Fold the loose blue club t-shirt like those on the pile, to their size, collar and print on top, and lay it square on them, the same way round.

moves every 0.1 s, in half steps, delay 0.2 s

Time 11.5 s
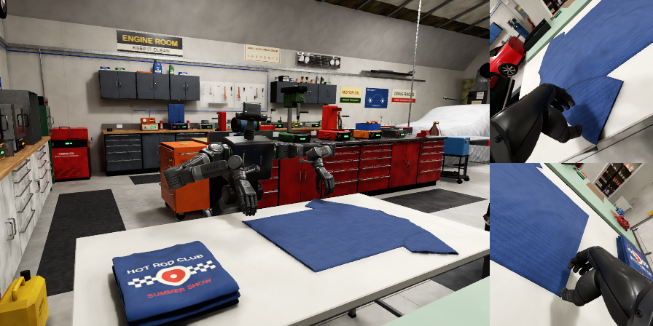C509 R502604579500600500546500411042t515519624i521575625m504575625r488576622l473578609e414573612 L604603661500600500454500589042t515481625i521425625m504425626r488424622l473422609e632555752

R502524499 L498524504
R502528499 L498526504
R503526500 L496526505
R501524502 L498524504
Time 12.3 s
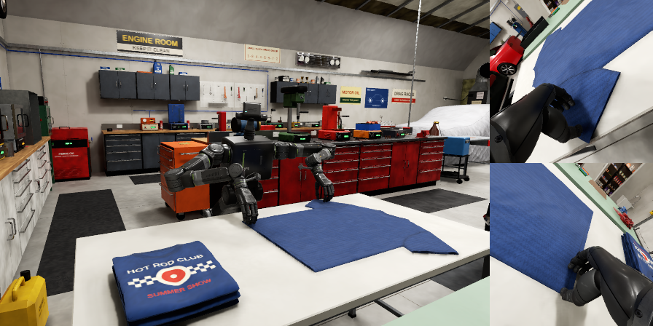C509 R503613578500600500546500411042t515519624i521575625m504575625r488576622l473578609e414577613 L603613662500600500454500589042t515481625i521425625m504425626r488424622l473422609e632557752

hold
hold
R498500501 L498502501
R498504501 L498504501
R498504501 L500504503
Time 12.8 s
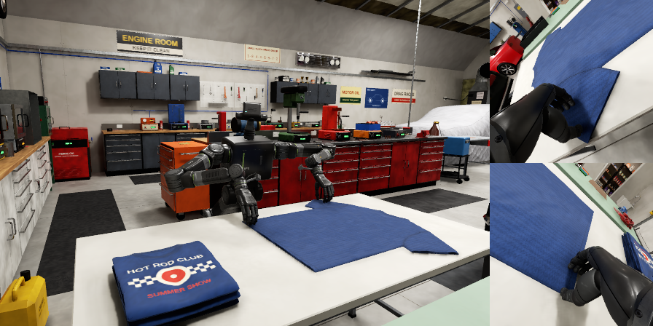C509 R503614578500600500546500411042t515519624i521575625m504575625r488576622l473578609e414577613 L603613662500600500454500589042t515481625i521425625m504425626r488424622l473422609e632557752

hold
L498500501500498500500
Lm500500499
hold
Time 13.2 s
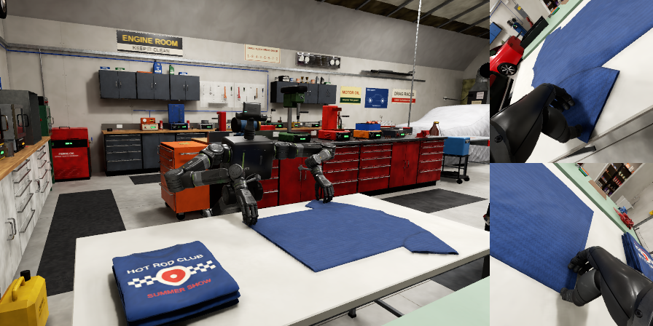C509 R503614578500600500546500411041t515518624i521575625m504575625r488576622l473578609e414577613 L603614662500600500454500589042t515481625i521425625m504425626r488424622l473422609e632557752

hold
R500502500t500505500i500495500m500496500r500495500l500496500 L500500500t500495500i500505500m500504500r500505500l500504500
R500504497 L500500497
R500504497t500505500i500495500m500496500r500495500l500496500 L502502496t500495500i500505500r500505500l500504500e501494494
R500504497t500504500i500495500m500496500r500495500l500496500 L502502496t500495500i500505500m500504500r500505500l500504500
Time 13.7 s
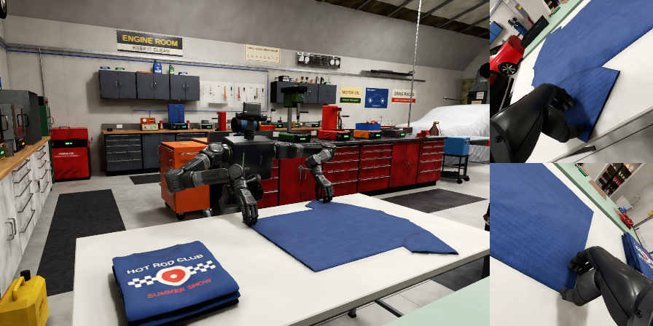C509 R503614578500600499546499411036t515522624i521572625m504572625r488572622l473575609e414577613 L603614662500600500454500589036t515478625i521427625m504427625r488428622l473425609e633557752

R500504497t500504500i500495500m500496501r500495500l500495500 L502502496t500495500i500505500m500504501r500505500l500505500
R500504497t500504500i500495500m500496501r500495500l500495500 L502502496t500495500i500505500m500504501r500505500l500505500
R500504497t500504500i500494500m500496500r500495500l500495500 L502502496t500495500i500505500m500505500r500505500l500505500
R502506496t500504500i500494500m500495500r500495500l500495500 L502502496t500495500i500506500m500505500r500505500l500505500
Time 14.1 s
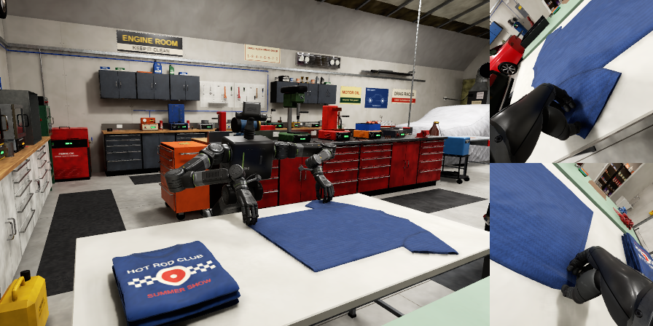C509 R504614577500600499546499411026t515526624i521567626m504568625r488567622l472570609e415577613 L604614661500600500454500589027t515474625i521432626m504432625r488434622l472430609e633557751

Rt500505500i500494500m500495500r500495500l500495500 L502502496t500495500i500506500m500505500r500505500l500505500
R502506499t500505500i500494500m500496500r500495500l500495500 L502502496t500495500i500506500m500505500r500505500l500505500
R500506497t500505500i500494500m500495500r500495500l500494500 L500502497t500494500i500506500m500505500r500505500l500505500
R500506497t500505500i500494500m500496500r500495500l500495500 L500502497t500494500i500506500m500505500r500505500l500505500
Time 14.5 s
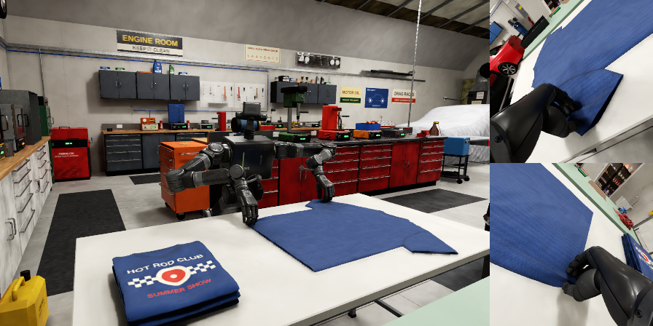C509 R504614576500600499546499411015t515531625i521561626m504562625r488561622l472564609e415577613 L604614660500600500454500589016t515468625i521438626m504438625r488440622l472436609e633557750

R500506497t499505500i500493500m500496501r500494500l500494500 L502502496t500494500i500507500m500505500r500505500l500506500
R502506499t499505499i500493499m500495500r500494500l500494500 L502504496t500494500i500507500m500505500r500505500l500506500
R502506499t500506500i500492499m500495500r500494500l500494500 L502504496t500493499i500508499m500505500r500505500l500506500
R500506497t500506500i500493499m500494500r500494500l500494500 L500504497t500492499i500508498m500506500r500506500l500506500
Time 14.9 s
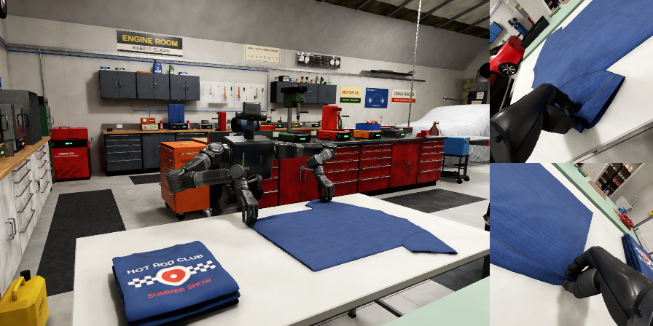C509 R505614575500600499546499411005t515535625i521555626m504557626r488554622l472557609e416577612 L605614659500600500454500589004t515463625i521445626m504443626r488446622l472443609e633557749

Rt500507499i500493498r500495500l501494500 Li500507498m500506500r500506500l500506500
R500506500t500503498m500494499 Lt500497499i500504499m500506499
Rt500505498i499497499m500498499 L500504500t500495498i499504499m500502499
Rt502520494i499492497m500496498 Lt501481493i498510496m500504497
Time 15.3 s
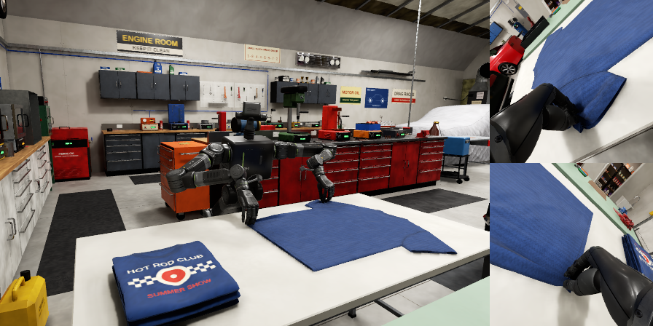C509 R505614575500600500546500411002t515534626i522551626m504552626r487547622l472550610e417577612 L605614658500600500454500589000t515462626i522448626m504449626r487452622l472450610e633557749

Rt503533487i498485493m500493496 Lt503468487i498517493m501507496
Rt505542480i498480490m501490495 Lt505460480i497522490m501510495
hold
hold
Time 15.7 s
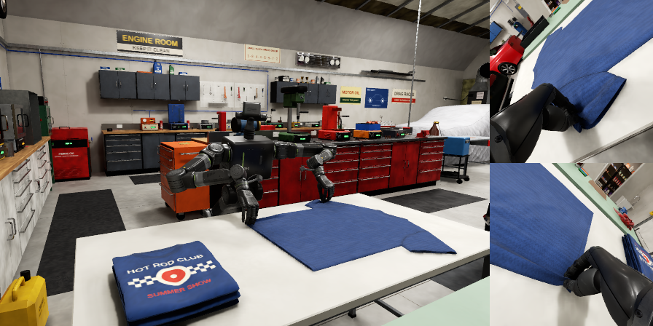C509 R505614575500600500546500411001t515536625i521551626m503552625r488547622l473549609e417577612 L605614658500600500454500589000t513461625i518447626m504449625r488453622l472451609e633557749

hold
hold
Lt506462480
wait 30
R499496498504500502500 L500480497501500502500
R500486497508500504500 L502456496504500502500
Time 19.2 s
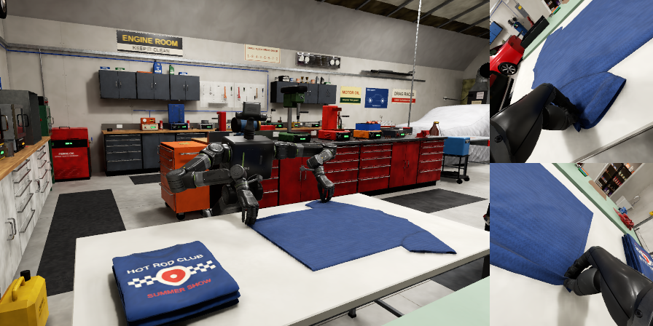C509 R505614575500600500546500411000t515537625i520552626m505553626r488547622l473549609e417577612 L605614658500600500454500589000t514459625i523449626m505449625r488453622l472451609e633557749

R502480496510500503500i498478490 L504444492507502502500
R502480496510500503500 L504448489507502502500
R501480494508500504500 L507450485505500504500
R501482494508500504500 L509452481505500504500
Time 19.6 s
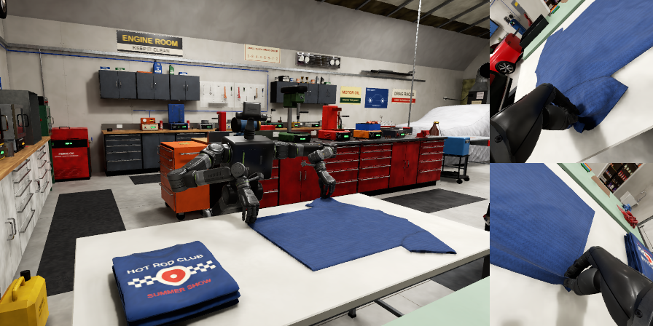C509 R505611574498600506546506411000t515538625i522552626m505553626r488547622l473549609e419576610 L606605657498600504454496589000t514459625i523449626m505449626r488453622l472451609e634555747

R502482493508500504500 L511454477507500502500
R504484492508500504500 L511454474507500502500
R506484491508500504500 L514458472507500502500
R504484489509500506500 L516460468505500504500e502482466
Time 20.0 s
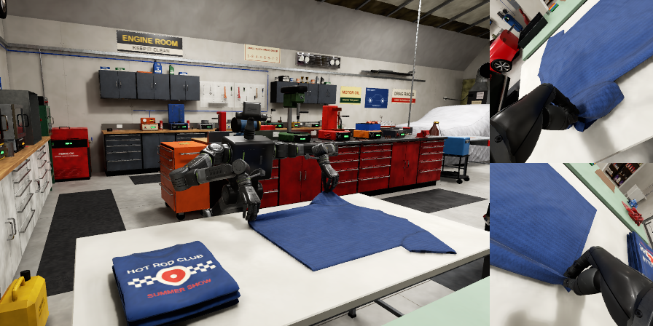C509 R506608573495599511546512412000t516537625i522551626m505553626r488547622l473549609e421574609 L608597653496600508454491589000t514459625i523449626m505449626r488453622l472451609e634553743

R504486489509500506500 L518464464505500504500e500480460
R506488488508500504500 L519466461507500502500e501484457
R506490488508500504500 L520468460506500501500e498486454
R505488486508500504500 L521470457504500502500e496486451
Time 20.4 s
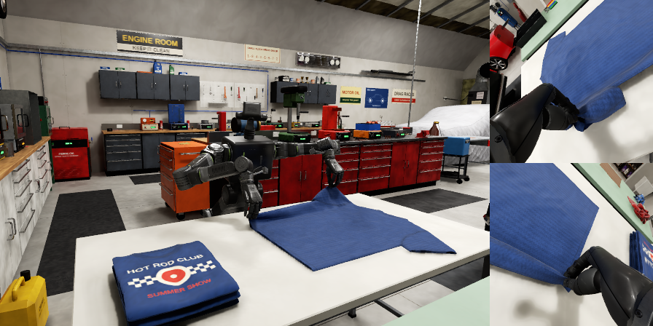C509 R507605570491598518545520413000t516537625i522551626m505553626r488547622l473549609e427572606 L612588645493599513455485588000t514459625i523449626m505449626r488453622l472451609e635548733

R505490486508500504500 L522474456504500502500e496486454
R507492485508500504500 L523480453507500502500
R508492484508500504500 L524482452507500502500
R508492484508500504500 L523484451505500504500
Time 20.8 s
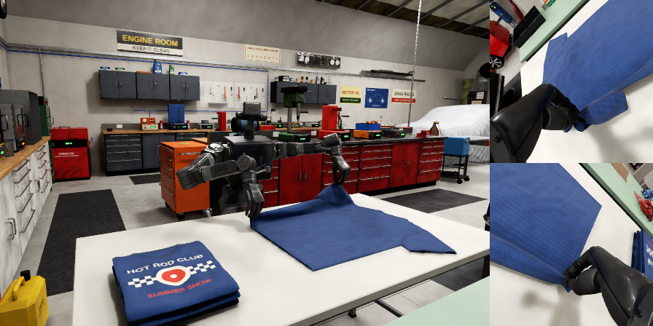C509 R508604568488597523544526414000t516537625i522551626m505553626r488547622l473549609e431571605 L616584637492598516455482587000t514459625i523449626m505449626r488453622l472451609e634546726

R507494485508500504500 L525488449504500502500
R508494487508500504500 L523492453504500502500
R504496492 L516496471
hold
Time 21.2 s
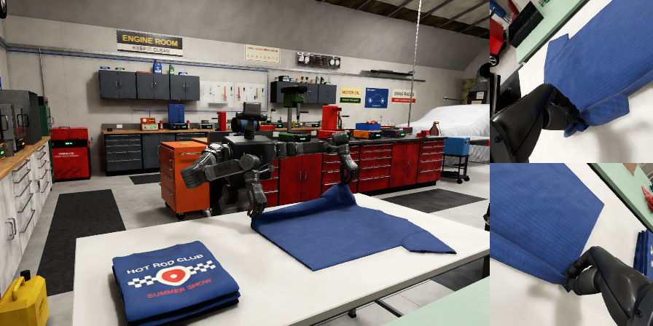C509 R511603564485594530543533416000t516537625i522551626m505553626r488547622l473549609e438569602 L622581625489597521456476586000t514458625i523449626m505449626r488453622l472451609e632544713

hold
L497496502
hold
hold
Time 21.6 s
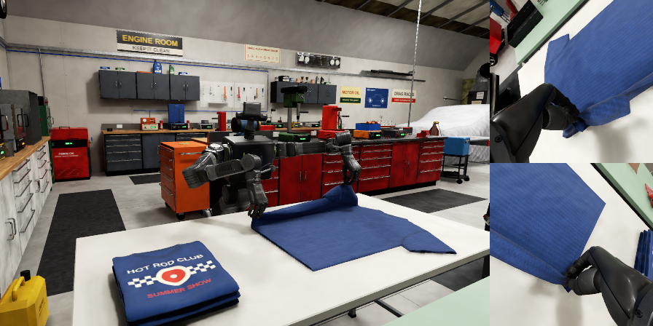C509 R511602564485594530543534416000t516537625i522551626m505553626r488547622l473549609e438569602 L623581624489597521456476586000t514458625i523449626m505449626r488453622l472451609e631544711

R498500501
L500498503502500499500
hold
hold
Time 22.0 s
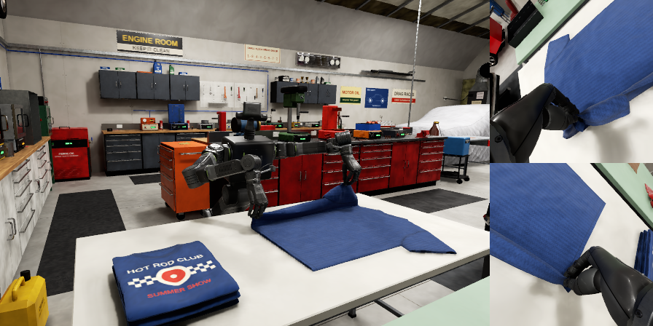C509 R511602564485594530543534416000t516537625i522551626m505553626r488547622l473549609e438569602 L623581624489597522456476586000t514458625i523449626m505449626r488453622l472451609e631544711

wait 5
R502496493504498502500 L510498480
R507494485507498502500 L521498457
R509496481507500502500m500489494 L525502447
R508500484505500504500 L525506449e482496451
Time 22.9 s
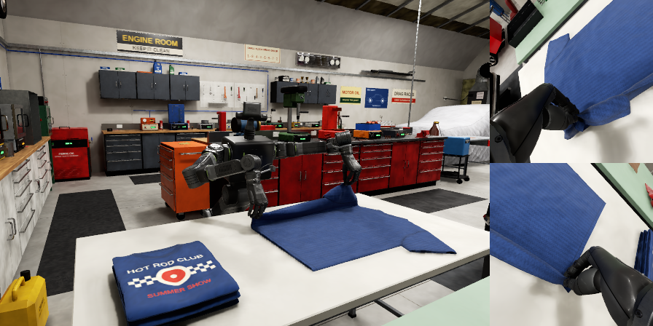C509 R511602563484593532543536417000t516537625i522551626m505553626r488547622l473549609e441568602 L624581621489597522455476586000t514458625i523449626m505449626r488453622l472451609e630544707

R507500485505500504500 L526508454e481494457
R505500486505500504500 L525510457
R505500486507500502500 L522514456
R506502488507500502500 L522520456
